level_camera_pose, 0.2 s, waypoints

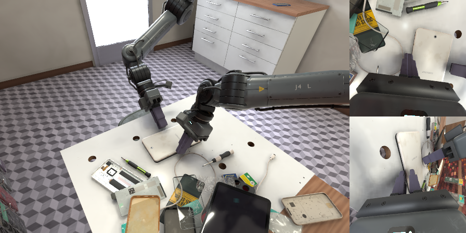R -23 495 514, 44 56 -70, 30 -83 -48, 14. L 45 493 399, -36 91 -23, -53 0 85, 0. Camera 520, 3 66 75, 100 -5 0
R494624379544556430530417452014 L511623350464591477447500585000

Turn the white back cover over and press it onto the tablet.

R492621381544556430530417452014 L510621351464591478447500585000
